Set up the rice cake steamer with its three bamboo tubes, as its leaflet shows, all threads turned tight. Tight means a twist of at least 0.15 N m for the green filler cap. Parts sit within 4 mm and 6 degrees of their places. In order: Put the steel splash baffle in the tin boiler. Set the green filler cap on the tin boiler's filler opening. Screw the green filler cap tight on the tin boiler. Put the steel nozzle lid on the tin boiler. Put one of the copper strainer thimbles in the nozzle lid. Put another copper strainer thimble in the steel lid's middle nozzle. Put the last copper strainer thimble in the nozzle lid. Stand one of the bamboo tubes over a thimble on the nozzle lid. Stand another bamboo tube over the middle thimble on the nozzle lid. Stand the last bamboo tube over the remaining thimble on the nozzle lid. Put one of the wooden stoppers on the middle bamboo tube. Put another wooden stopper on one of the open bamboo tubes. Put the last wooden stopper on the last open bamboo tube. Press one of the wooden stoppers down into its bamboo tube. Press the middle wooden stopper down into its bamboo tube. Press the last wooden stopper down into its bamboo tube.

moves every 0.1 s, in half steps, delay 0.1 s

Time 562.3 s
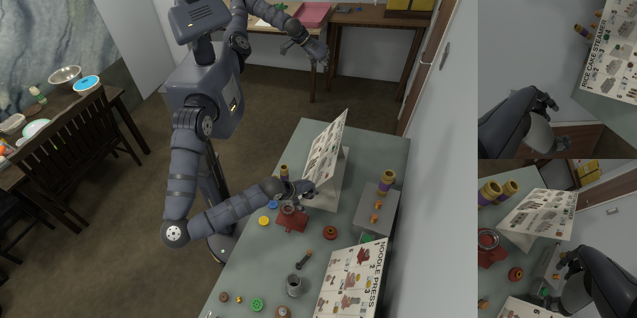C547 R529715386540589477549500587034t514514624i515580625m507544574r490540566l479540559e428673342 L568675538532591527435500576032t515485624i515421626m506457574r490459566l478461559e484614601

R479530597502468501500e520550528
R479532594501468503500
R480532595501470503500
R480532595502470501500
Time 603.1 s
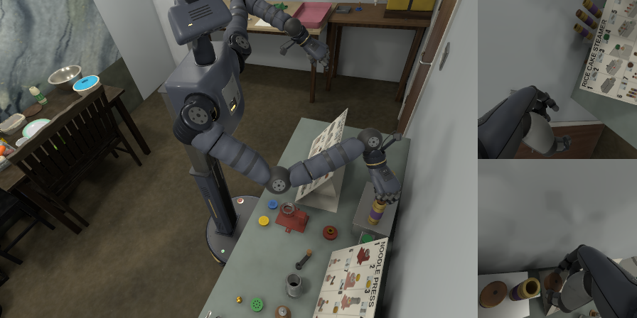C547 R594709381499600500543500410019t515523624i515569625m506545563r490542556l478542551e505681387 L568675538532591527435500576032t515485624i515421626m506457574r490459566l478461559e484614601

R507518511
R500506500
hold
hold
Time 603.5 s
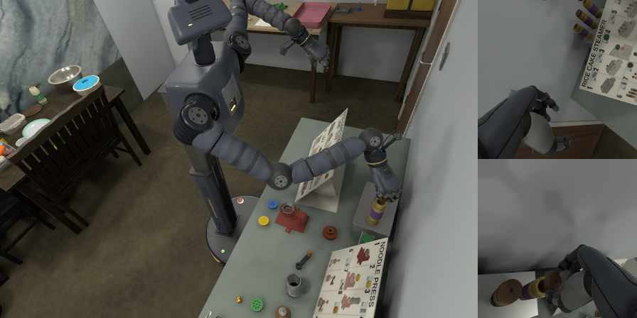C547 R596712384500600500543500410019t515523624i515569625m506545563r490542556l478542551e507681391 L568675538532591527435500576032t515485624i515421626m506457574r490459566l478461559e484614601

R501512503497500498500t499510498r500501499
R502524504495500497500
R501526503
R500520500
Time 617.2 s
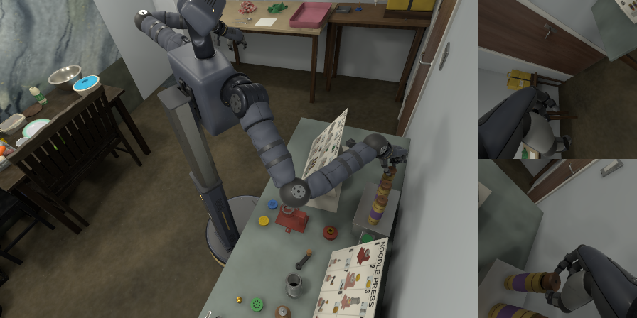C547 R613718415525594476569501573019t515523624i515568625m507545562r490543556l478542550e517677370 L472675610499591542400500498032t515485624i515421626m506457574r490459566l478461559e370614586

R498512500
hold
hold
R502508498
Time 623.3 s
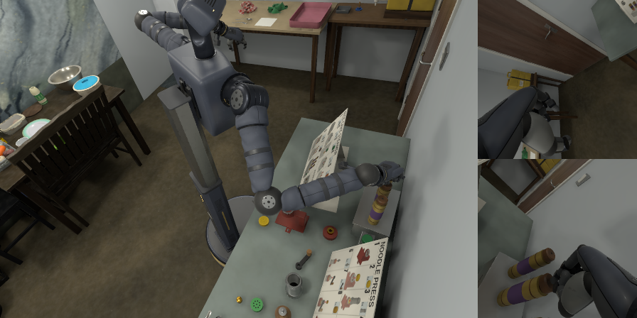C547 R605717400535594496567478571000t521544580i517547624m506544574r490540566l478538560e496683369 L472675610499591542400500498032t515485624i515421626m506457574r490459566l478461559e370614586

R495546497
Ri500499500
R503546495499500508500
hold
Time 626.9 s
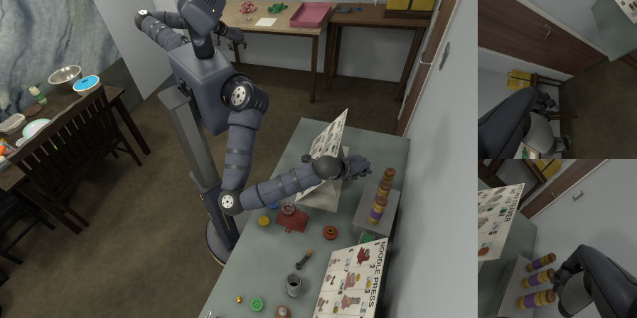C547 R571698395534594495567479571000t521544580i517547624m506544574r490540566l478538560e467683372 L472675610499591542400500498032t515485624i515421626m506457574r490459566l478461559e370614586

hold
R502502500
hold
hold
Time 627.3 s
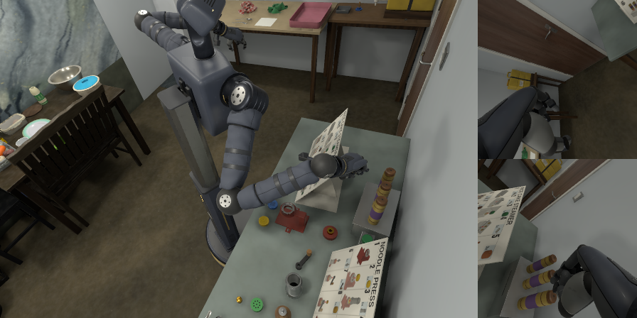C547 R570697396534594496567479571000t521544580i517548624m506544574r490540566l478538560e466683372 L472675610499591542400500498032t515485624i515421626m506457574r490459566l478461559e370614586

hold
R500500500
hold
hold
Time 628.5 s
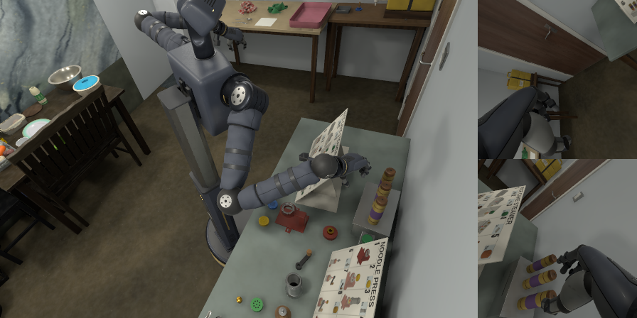C547 R570697396534594496567479571078t516501626i519600626m504586625r488574621l475560607e466683372 L472675610499591542400500498032t515485624i515421626m506457574r490459566l478461559e370614586

Rm500507499r500511498l500518493
hold
hold
hold
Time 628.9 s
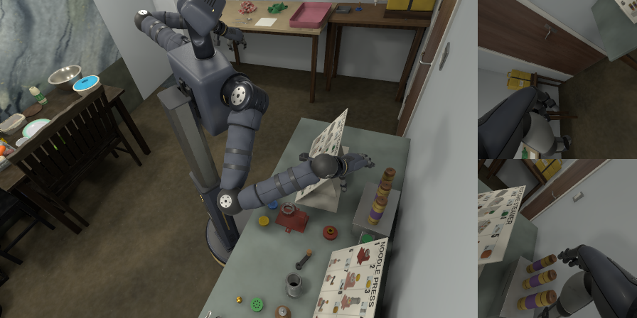C547 R570697396534594496567479571096t515488623i521606624m504606625r488606622l472603603e466683372 L472675610499591542400500498032t515485624i515421626m506457574r490459566l478461559e370614586

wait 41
Rt502501501
Rt522514503i501509496m500505500r500501500
Rt551544495i503521489m500519496r499510496l499503498
Rt558573476i504528483m500533488r497521491l495507495
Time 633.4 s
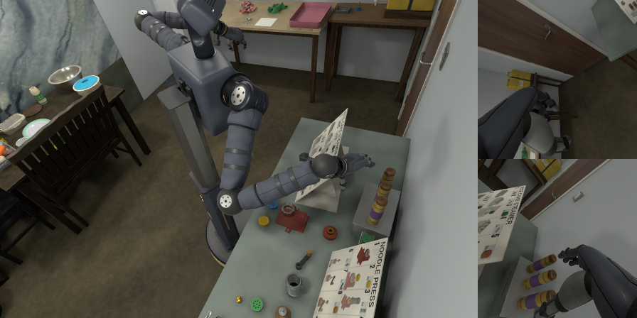C547 R570697396534594496567479571096t528495625i521611622m504609625r488608621l472604602e466683372 L472675610499591542400500498032t515485624i515421626m506457574r490459566l478461559e370614586

Rt531588457i504524481m500534484r496525487l491513489
Rt493575457m500523486r496525482l491513488
Rt479545473i502507492m500513489
Rt484519489i501505495r499506495l497505494
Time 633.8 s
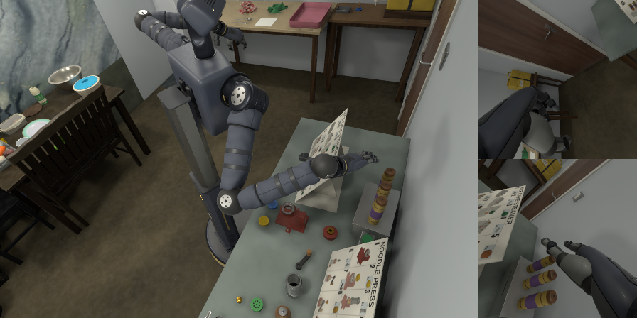C547 R570697396534594496567479571036t570591582i526636605m504647608r483638605l463618591e466683372 L472675610499591542400500498032t515485624i515421626m506457574r490459566l478461559e370614586

Rt493501500i496493506m500490507r500497504
Rt494485510i491460523m500449521r501466519l500489508
Rt487470512i492426524m501407500r505419508l507450516
Rt476459506i496425512m502413464r507408468l515423493
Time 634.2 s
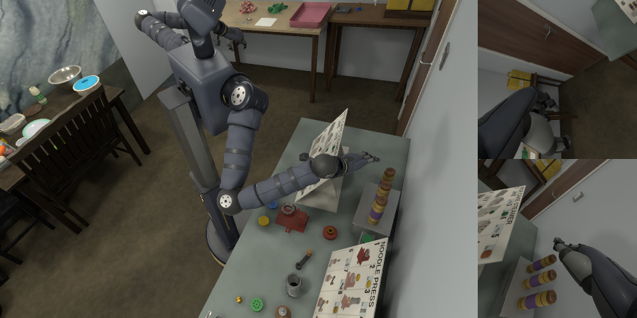C547 R571697396534594496567479571008t555592584i519614620m504617623r484620616l461614593e466683372 L472675610499591542400500498032t515485624i515421626m506457574r490459566l478461559e370614586

Rt470458495i499453500m502448450r505438449l515435464
Rt478471493i500478496l515470459
hold
Rt496497497m500499497r500500494l500500493
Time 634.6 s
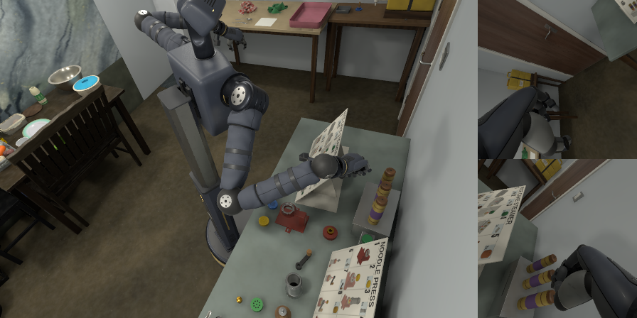C547 R570697396534594496567479571000t525548582i517552626m506544576r490540571l478539564e466683372 L472675610499591542400500498032t515485624i515421626m506457574r490459566l478461559e370614586

R507504503t498498499i500497499r500501496l500500497
R528510514
R554518524i500499500l500500499
R576526533t499499500
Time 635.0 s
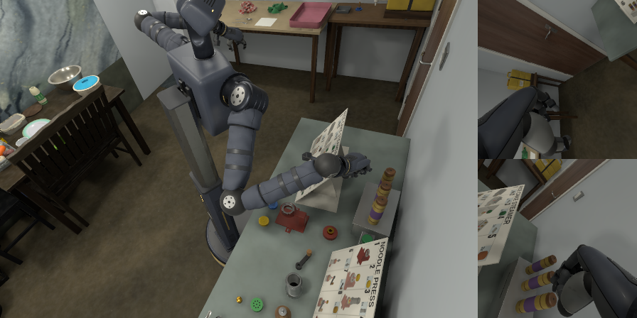C547 R575698398534594496567479571000t522545580i517548624m506543574r490540567l478538560e469683371 L472675610499591542400500498032t515485624i515421626m506457574r490459566l478461559e370614586

R587532537
R587530537
R583528538
R579526536
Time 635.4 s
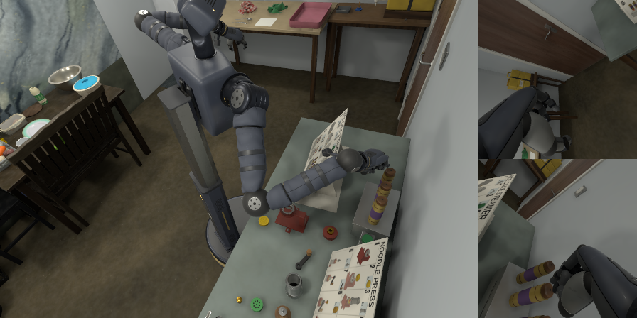C547 R593705406533594496567479571000t521544580i517548625m506543574r490540567l478539559e486685370 L472675610499591542400500498032t515485624i515421626m506457574r490459566l478461559e370614586

R576526535
R574526533
R563528527
R539534516
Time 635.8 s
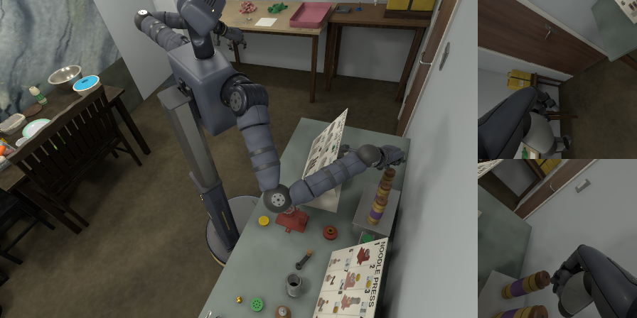C547 R610711413533594495567480571000t521544580i517548625m506543574r490540567l478539559e504685371 L472675610499591542400500498032t515485624i515421626m506457574r490459566l478461559e370614586

R513538508
R500538502
R498534500
R498542498
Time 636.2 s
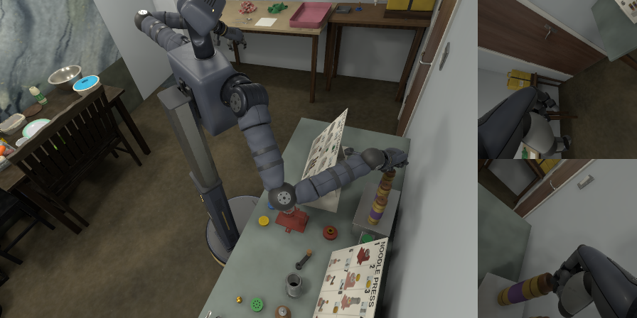C547 R613717415535594496567478571000t521544580i517547624m506543574r490540567l478539559e508686374 L472675610499591542400500498032t515485624i515421626m506457574r490459566l478461559e370614586

R500552498
R500554498
hold
hold
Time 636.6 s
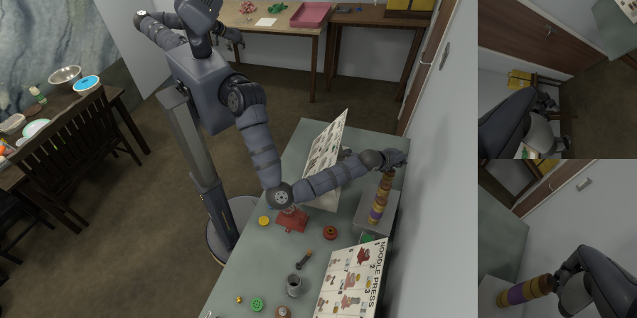C547 R613717415538593497566476571000t521544580i517549625m506543574r490540567l478539559e507687375 L470676610500591542400501498032t515485624i515421626m506457574r490459566l478461559e370614586

hold
R499560494
R499566494
R499568494
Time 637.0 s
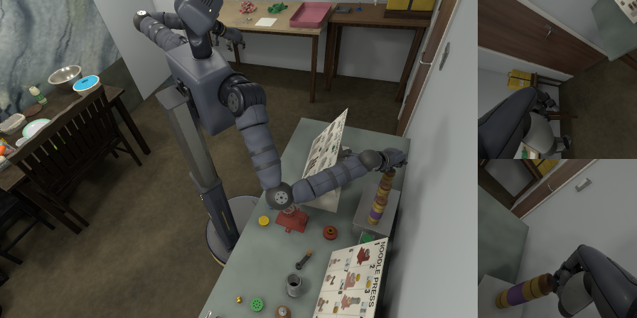C547 R613717415539592497566475571000t521544580i517549625m506543574r490540567l478539559e507687375 L470676610500591542400501498032t515485624i515421626m506457574r490459566l478461559e370614586

hold
hold
R501540494
R497510494i500498499
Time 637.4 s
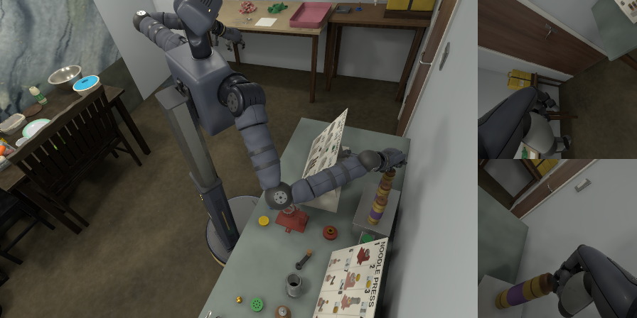C547 R613718415539592497566475571000t521544580i517549625m506543574r490540567l478539559e507688375 L470676610500591542400501498032t515485624i515421626m506457574r490459566l478461559e370614586

R488474498i500498499
R468440503
R439428509
R413438513i500502501
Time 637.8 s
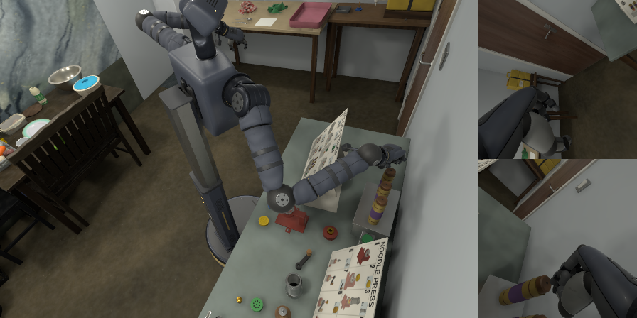C547 R609710415534594496567479571000t521544580i518545624m506543574r490540567l478539559e505685372 L473675610499591542400500498032t515485624i515421626m506457574r490459566l478461559e370614586

R411450514
R423460512
R443472509
R458480506
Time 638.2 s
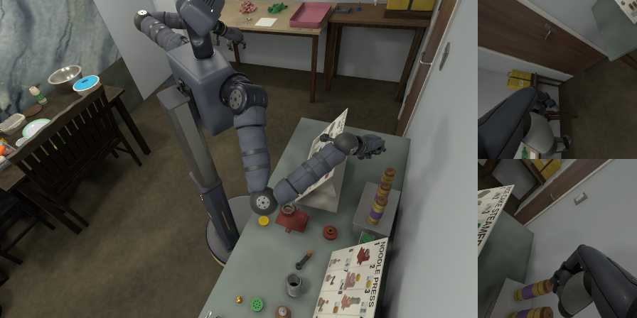C547 R590699418535594495567479571000t521544580i518547624m506543574r490540567l478539559e493685370 L472675610499591542400500498032t515485624i515421626m506457574r490459566l478461559e370614586

R476488504
hold
R498498500
R500500500
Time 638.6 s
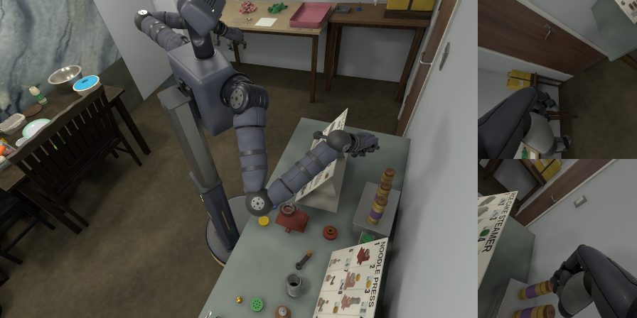C547 R586697419534594496567479571000t521544580i518547624m506543574r490540567l478539559e489685370 L472675610499591542400500498032t515485624i515421626m506457574r490459566l478461559e370614586

Ri500501500
Rt500500508i499509503m500500504
Rt498492529i498525505m499501520r500498513l501498506
Rt496468542i498542503m498522541r499509538l500501527
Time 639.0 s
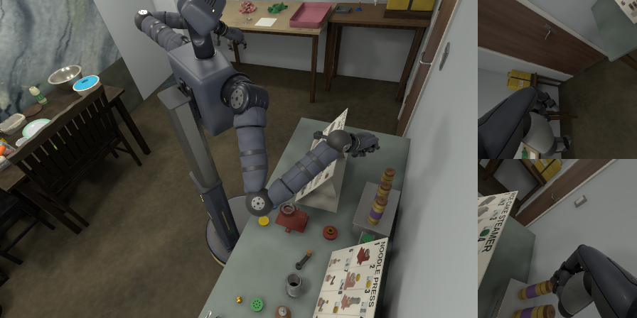C547 R586697419534594496567479571000t521544585i517551625m506543577r490540567l478538560e489685370 L472675610499591542400500498032t515485624i515421626m506457574r490459566l478461559e370614586

Rt495449533i503544499m498555544r498545553l497525546
Rt497455515i504535496m499553529r498565539l493555539
Rt498472501i504522496m500536509r499555515l494563514
Rt499488498i502512497m500518500r500523500l498538498
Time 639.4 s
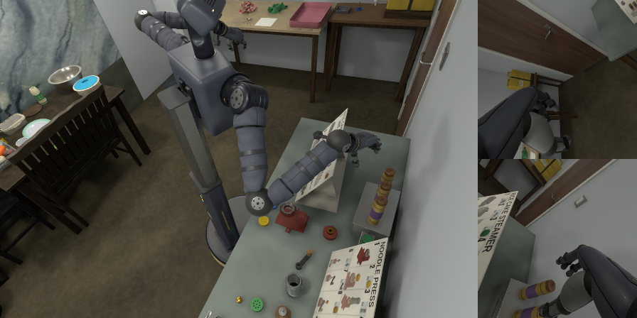C547 R586697419534594496567479571086t516495625i519598627m504594626r488590623l473575610e489685370 L472675610499591542400500498032t515485624i515421626m506457574r490459566l478461559e370614586

Ri501505498r500509499l501515495
Rl501506497
hold
Rl499503498
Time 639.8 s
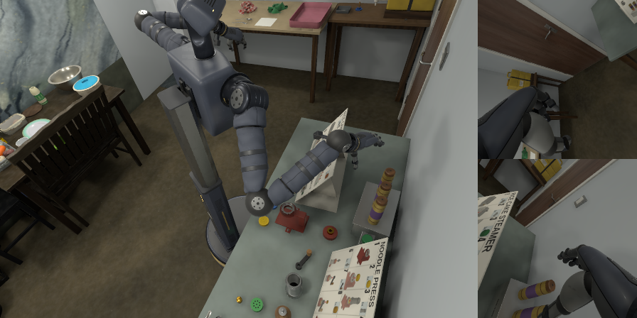C547 R586697419534594496567479571096t515488623i521605624m504606625r488606622l473603603e489685370 L472675610499591542400500498032t515485624i515421626m506457574r490459566l478461559e370614586

hold
hold
hold
hold
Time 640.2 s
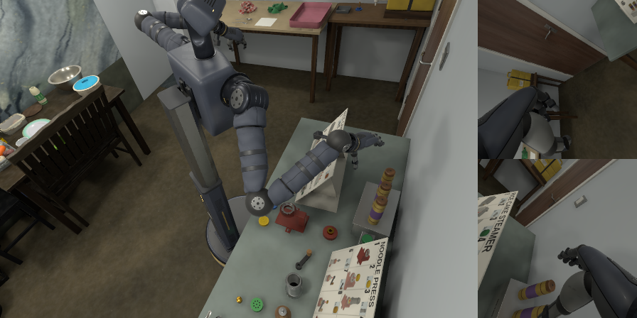C547 R586697419534594496567479571096t515487623i521606624m504606625r488607622l472601604e489685370 L472675610499591542400500498032t515485624i515421626m506457574r490459566l478461559e370614586

hold
hold
hold
hold
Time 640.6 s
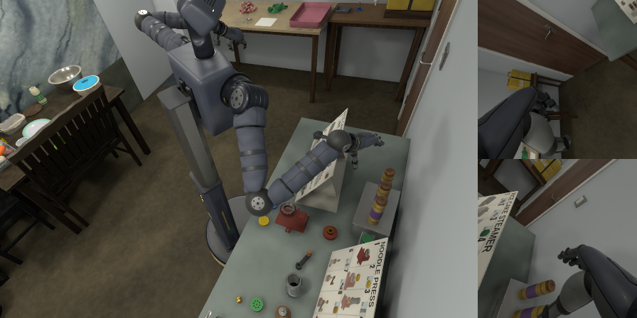C547 R586697419534594496567479571096t515487623i521606624m504606625r488607622l472601604e489685370 L472675610499591542400500498032t515485624i515421626m506457574r490459566l478461559e370614586

hold
hold
hold
hold
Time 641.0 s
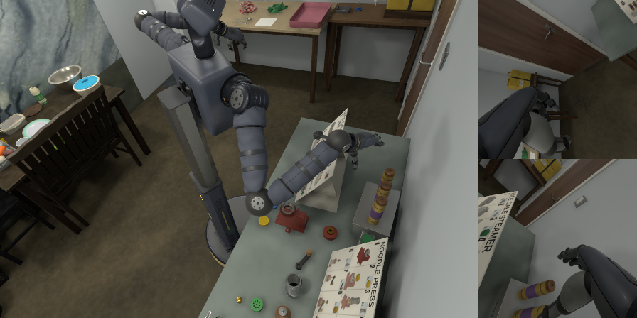C547 R586697419534594496567479571096t515487623i521606624m504606625r488607622l472601604e489685370 L472675610499591542400500498032t515485624i515421626m506457574r490459566l478461559e370614586

done
